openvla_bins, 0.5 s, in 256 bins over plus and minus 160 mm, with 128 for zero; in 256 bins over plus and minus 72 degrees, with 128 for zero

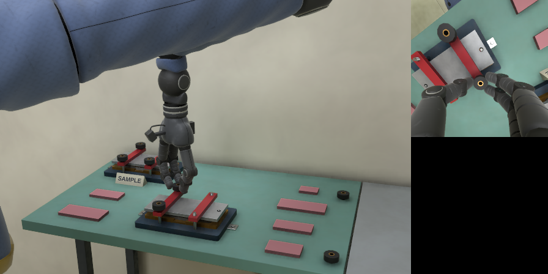R -68 115 1274, 2 95 31, -55 -25 79, 23, tips 0 -24 176, 15 21 178, -15 21 178. Base. Camera 1376, -2 -95 -31

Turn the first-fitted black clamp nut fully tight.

128 128 128 128 128 128 53 128 125 128 128 132 128 128 132 128 128 128 128
